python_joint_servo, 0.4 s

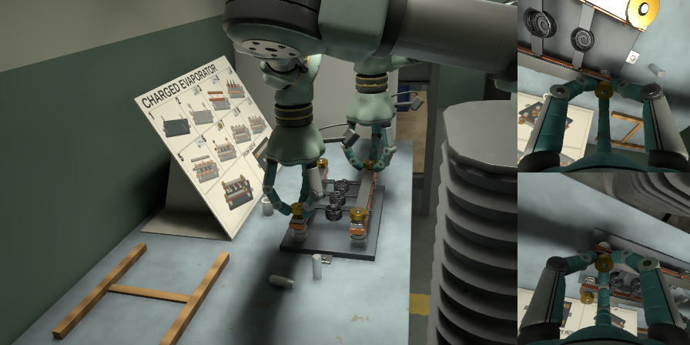R joints 74 38 -73 137 -141 130 149, 342 -146 925, 0 0 -100, 16 99 0, 24, tips 0 -19 146, 17 10 146, -18 10 146. L joints 108 20 -116 110 -102 78 -158, 442 65 925, 0 0 -100, -77 63 0, 22, tips 0 19 145, 16 -9 146, -17 -9 145. Torso joints 351. Base. Camera 272 738 1289, 31 -87 -39, -95 -30 -8
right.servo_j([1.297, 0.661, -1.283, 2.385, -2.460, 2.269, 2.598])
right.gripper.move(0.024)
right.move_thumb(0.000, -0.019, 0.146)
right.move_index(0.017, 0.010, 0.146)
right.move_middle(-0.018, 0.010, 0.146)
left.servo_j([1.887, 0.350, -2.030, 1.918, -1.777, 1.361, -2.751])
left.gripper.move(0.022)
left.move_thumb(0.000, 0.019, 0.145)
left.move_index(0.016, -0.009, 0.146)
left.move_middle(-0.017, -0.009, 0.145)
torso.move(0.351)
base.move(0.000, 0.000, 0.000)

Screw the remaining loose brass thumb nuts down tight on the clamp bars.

right.servo_j([1.326, 0.662, -1.314, 2.392, -2.437, 2.238, 2.475])
right.gripper.move(0.023)
right.move_thumb(0.000, -0.020, 0.146)
right.move_index(0.018, 0.010, 0.147)
right.move_middle(-0.018, 0.011, 0.147)
left.servo_j([1.888, 0.355, -2.017, 1.921, -1.779, 1.377, -2.601])
left.gripper.move(0.010)
left.move_thumb(0.000, 0.021, 0.146)
left.move_index(0.016, -0.010, 0.146)
left.move_middle(-0.017, -0.010, 0.145)
